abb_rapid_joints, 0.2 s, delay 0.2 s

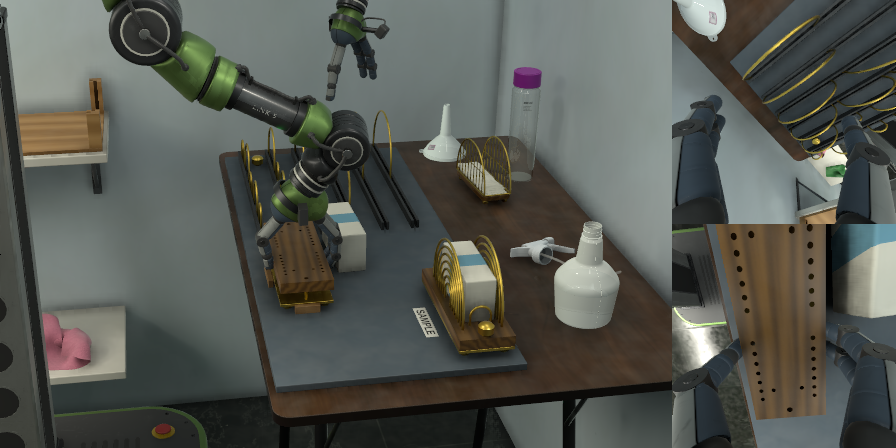R joints 3 8 55 7 -103 -9, 396 -198 58, 2 20 -98, 100 0 2, 79, tips 0 -49 145, 12 47 146, -12 47 146. L joints 15 29 49 22 -109 35, 570 308 189, 4 2 -100, -66 -75 -3, 126, tips 0 75 145, 12 -74 147, -12 -74 147. Torso joints 840. Base. Camera 180 -1815 888, 15 89 -43, 99 -17 1
T_ROB_R: MoveAbsJ [3.4,8.4,54.8,6.9,-102.9,-8.6], vmax, fine, tool0;
T_ROB_R: g_MoveTo 78.9;
T_ROB_R: Set_thumb [0.0,-49.0,145.1];
T_ROB_R: Set_index [11.5,46.9,146.4];
T_ROB_R: Set_middle [-11.5,46.9,146.1];
T_ROB_L: MoveAbsJ [14.5,29.2,48.9,22.3,-109.0,35.4], vmax, fine, tool0;
T_ROB_L: g_MoveTo 126.1;
T_ROB_L: Set_thumb [0.0,75.2,145.4];
T_ROB_L: Set_index [11.5,-74.1,146.5];
T_ROB_L: Set_middle [-11.5,-74.1,146.5];
Set_torso [840.1];
Set_base [0.0,0.0,0.0];

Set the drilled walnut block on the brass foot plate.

T_ROB_R: MoveAbsJ [3.3,10.2,49.9,6.8,-99.7,-9.1], vmax, fine, tool0;
T_ROB_R: g_MoveTo 63.9;
T_ROB_R: Set_thumb [0.0,-21.9,142.6];
T_ROB_R: Set_index [11.5,26.9,143.5];
T_ROB_R: Set_middle [-11.5,25.5,144.6];
T_ROB_L: MoveAbsJ [14.5,29.2,48.8,22.3,-109.0,35.4], vmax, fine, tool0;
Set_base [0.2,-0.2,0.0];
